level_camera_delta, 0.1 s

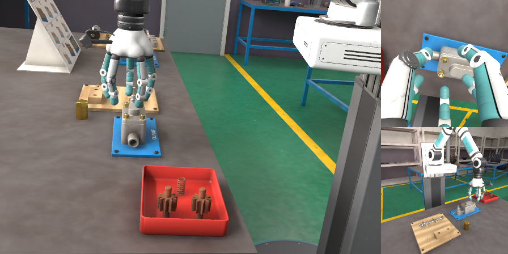R -120 305 1012, 0 100 0, 55 0 84, 68, tips 0 -44 153, 45 -14 154, 24 33 153, -24 33 153, -45 -15 154. Camera 441, 3 35 94, 100 -9 0

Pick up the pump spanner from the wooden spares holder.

R500500500500500500590t500454494i565479478m529540494r471540494l435479478
